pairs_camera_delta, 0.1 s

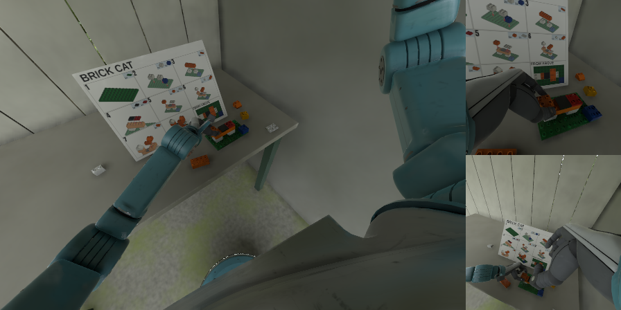R 54 -300 269, -45 73 52, -59 -67 44, 27, tips 16 18 106, 16 76 108, 6 44 74. L -74 -94 588, 58 6 82, 63 60 -49, 15, tips 17 -26 124, 17 -66 125, 7 -45 63. Base. Camera 486, 0 -58 -81

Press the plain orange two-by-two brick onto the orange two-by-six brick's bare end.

R: position x=+0 y=+0 z=+0 grip=+1 thumb thumb_x=+0 thumb_y=+0 thumb_z=+0 index index_x=+0 index_y=+1 index_z=+0 middle middle_x=+0 middle_y=+0 middle_z=+0 | L: position x=+0 y=+4 z=+4 rotation rx=-0.5 ry=-0.4 rz=+0.3 grip=-15 thumb thumb_x=+2 thumb_y=-22 thumb_z=-7 index index_x=+1 index_y=+22 index_z=-7 middle middle_x=+0 middle_y=+0 middle_z=+1 | base forward=+0 left=+0 turn_left=+0.0
